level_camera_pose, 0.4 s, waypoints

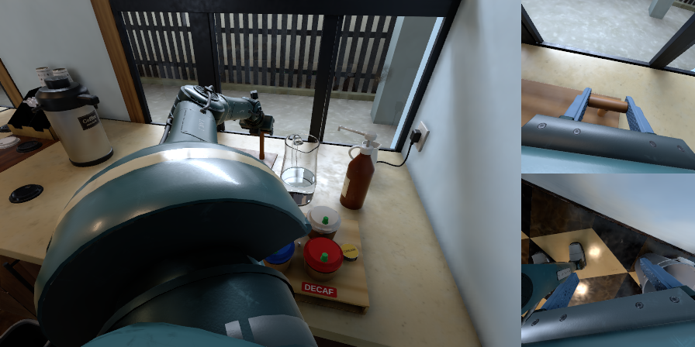R 181 931 -404, 1 100 -1, 36 -1 -93, 110. L 7 429 853, 20 70 69, 96 0 -29, 59. Base. Head 70 36. Camera 1419, 0 59 80, 100 0 0
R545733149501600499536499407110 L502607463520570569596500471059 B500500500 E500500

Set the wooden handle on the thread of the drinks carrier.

L502600462522570568595500470050
